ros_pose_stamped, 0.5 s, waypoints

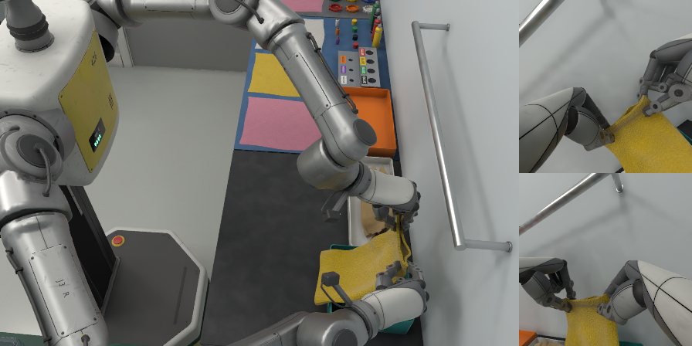R 758 -260 233, 23 84 -49, 95 -9 30, 0, tips 17 42 134, 18 59 135, 7 48 68, -11 46 61. L 762 -172 243, 32 5 -95, -95 6 -32, 0, tips 17 -39 135, 18 -56 136, 7 -49 68, -11 -47 60. Base. Camera 525 -720 1036, -5 64 -77, 100 7 0
right_pose: {position: {x: 0.7579, y: -0.2597, z: 0.2330}, orientation: {x: -0.585, y: -0.635, z: -0.449, w: 0.232}}
right_gripper: {position: 0.0000}
right_thumb: {thumb_x: 0.0171, thumb_y: 0.0418, thumb_z: 0.1337}
right_index: {index_x: 0.0176, index_y: 0.0590, index_z: 0.1351}
right_middle: {middle_x: 0.0073, middle_y: 0.0482, middle_z: 0.0675}
right_ring: {ring_x: -0.0110, ring_y: 0.0461, ring_z: 0.0605}
left_pose: {position: {x: 0.7621, y: -0.1718, z: 0.2429}, orientation: {x: -0.679, y: 0.716, z: -0.093, w: 0.136}}
left_gripper: {position: 0.0000}
left_thumb: {thumb_x: 0.0165, thumb_y: -0.0389, thumb_z: 0.1353}
left_index: {index_x: 0.0179, index_y: -0.0558, index_z: 0.1357}
left_middle: {middle_x: 0.0069, middle_y: -0.0487, middle_z: 0.0675}
left_ring: {ring_x: -0.0108, ring_y: -0.0468, ring_z: 0.0603}
base: {forward: 0.0000, left: 0.0000, turn_left: 0.000}

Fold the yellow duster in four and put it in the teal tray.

right_pose: {position: {x: 0.7671, y: -0.2600, z: 0.2274}, orientation: {x: -0.586, y: -0.634, z: -0.449, w: 0.231}}
right_thumb: {thumb_x: 0.0180, thumb_y: 0.0573, thumb_z: 0.1280}
right_index: {index_x: 0.0203, index_y: 0.0431, index_z: 0.1285}
right_middle: {middle_x: 0.0072, middle_y: 0.0482, middle_z: 0.0674}
right_ring: {ring_x: -0.0110, ring_y: 0.0457, ring_z: 0.0604}
left_pose: {position: {x: 0.7718, y: -0.1729, z: 0.2368}, orientation: {x: -0.680, y: 0.715, z: -0.095, w: 0.133}}
left_thumb: {thumb_x: 0.0185, thumb_y: -0.0598, thumb_z: 0.1283}
left_index: {index_x: 0.0208, index_y: -0.0367, index_z: 0.1280}
left_middle: {middle_x: 0.0069, middle_y: -0.0490, middle_z: 0.0676}
left_ring: {ring_x: -0.0108, ring_y: -0.0461, ring_z: 0.0606}
base: {forward: 0.0001, left: -0.0001, turn_left: 0.000}
